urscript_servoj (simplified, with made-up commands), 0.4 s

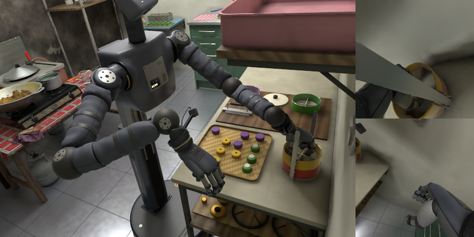R joints 54 62 -45 116 -126 81 -136, 538 -295 245, 0 0 -100, 100 0 0, 47, tips 15 16 124, 21 78 125, 4 79 125, -12 79 122, -28 81 109. L joints 53 7 -49 60 2 -85 74, 695 138 77, 3 3 -100, -78 -62 -4, 30, tips 15 -16 124, 15 -78 125, 6 -43 74, -10 -40 66, -21 -39 60. Torso joints 779. Base. Camera 858 -731 833, -56 62 -55, 79 60 -14
right: servoj([0.9377, 1.0806, -0.7917, 2.0227, -2.1987, 1.4083, -2.3723])
right: rq_move(129)
right: set_thumb([0.015, 0.016, 0.124])
right: set_index([0.021, 0.078, 0.125])
right: set_middle([0.004, 0.079, 0.125])
right: set_ring([-0.012, 0.079, 0.122])
right: set_little([-0.028, 0.081, 0.109])
left: servoj([0.9195, 0.1212, -0.8507, 1.0435, 0.0430, -1.4873, 1.2949])
left: rq_move(175)
left: set_thumb([0.015, -0.016, 0.124])
left: set_index([0.015, -0.078, 0.125])
left: set_middle([0.006, -0.043, 0.074])
left: set_ring([-0.010, -0.040, 0.066])
left: set_little([-0.021, -0.039, 0.060])
set_torso([0.779])
set_base([0.000, 0.000, 0.0000])

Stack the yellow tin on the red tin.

right: servoj([0.9375, 1.0823, -0.7910, 2.0254, -2.1981, 1.4087, -2.3710])
right: rq_move(128)
right: set_little([-0.027, 0.081, 0.109])
left: servoj([0.9326, 0.1518, -0.8231, 1.1838, 0.0545, -1.6069, 1.2680])
left: rq_move(177)
left: set_little([-0.021, -0.039, 0.059])
set_base([0.000, 0.000, 0.0005])
